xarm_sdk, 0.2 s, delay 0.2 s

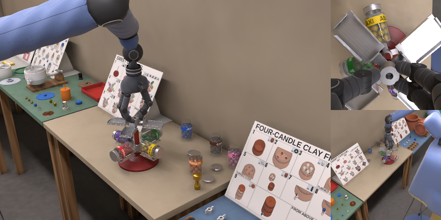R 721 -270 205, -2 2 -100, -99 13 2, 20, tips 0 -19 176, 15 24 178, -15 24 177. Base. Camera -6 -1582 899, 50 76 -41, 82 -57 -5
arm.set_servo_cartesian([720.7, -270.2, 204.7, 178.8, 1.1, -97.3])
arm.set_gripper_position(114)
arm.move_thumb(0.0, -19.2, 176.1)
arm.move_index(15.2, 23.7, 177.8)
arm.move_middle(-15.2, 23.8, 177.5)
base.move(0.0, 0.0, 0.0)

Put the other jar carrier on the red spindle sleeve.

arm.set_servo_cartesian([720.4, -269.5, 199.1, 178.7, 1.2, -97.3])
arm.set_gripper_position(31)
arm.move_thumb(0.0, -0.7, 168.3)
arm.move_index(15.2, 9.1, 173.0)
arm.move_middle(-15.2, 9.1, 172.6)
base.move(0.0, -0.1, 0.0)
